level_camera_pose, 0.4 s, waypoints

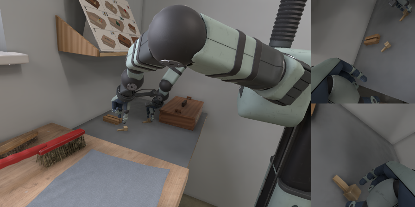R 9 431 981, 1 100 0, -43 0 90, 23, tips 12 15 105, 12 64 105, 5 37 62, -8 34 56. L -101 287 629, 0 100 1, 53 1 -85, 20, tips 13 -17 104, 13 -62 105, 5 -36 62, -8 -34 56. Base. Camera 1259, 3 32 95, 99 -10 0
R502608495501600500457500590023t500500500i500500500m500500500r500500500 L475572407500600501553501415020t500500500i500500500m500500500r500500500 B500500500

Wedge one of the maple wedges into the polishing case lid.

R502611495501600500457500590023m501500500r500500501 Li499499500m500500499
